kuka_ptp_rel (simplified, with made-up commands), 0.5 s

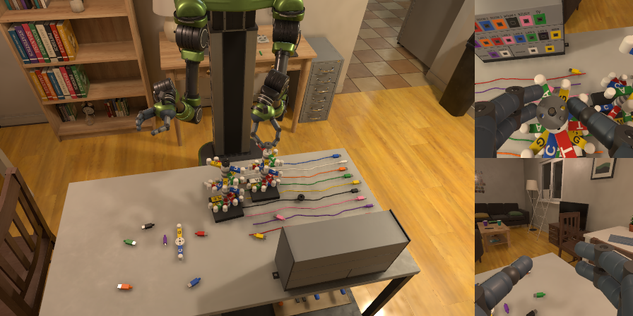R joints 28 9 141 35 -70 68, 569 -437 1097, 81 -58 -2, -57 -81 13, 44, tips 0 -31 145, 12 30 146, -12 30 147. L joints -22 36 115 22 -101 98, 662 -7 1042, 75 4 -66, -10 -98 -17, 26, tips 0 22 145, 12 -19 146, -12 -23 147. Torso joints 460. Base. Camera 1475 -298 1837, -68 15 -72, 19 98 2

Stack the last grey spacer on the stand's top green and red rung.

R: GRIP(44.0)
L: PTP_REL {A1 -0.07, A2 -3.01, A3 -0.13, A4 -0.25, A5 2.91, A6 -1.16}
L: GRIP(11.7)
L: SET_thumb({thumb_x 0.0, thumb_y 3.1, thumb_z 0.8})
L: SET_index({index_x 0.0, index_y -2.0, index_z 0.0})
L: SET_middle({middle_x 0.0, middle_y -2.9, middle_z 0.9})
